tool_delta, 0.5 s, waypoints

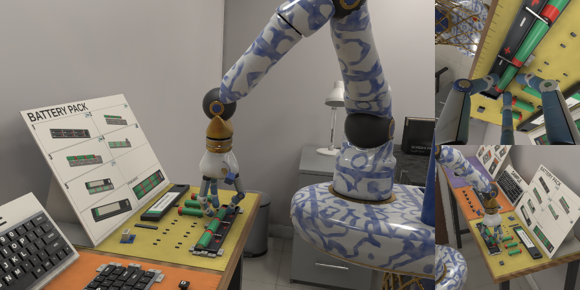R 14 348 864, 3 99 11, -96 0 26, 34, tips 0 -25 146, 21 13 147, -22 13 147. Camera 378, 1 22 98, 100 -3 0

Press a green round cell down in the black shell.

R499515471496503462505t500497501i503501500m498501500
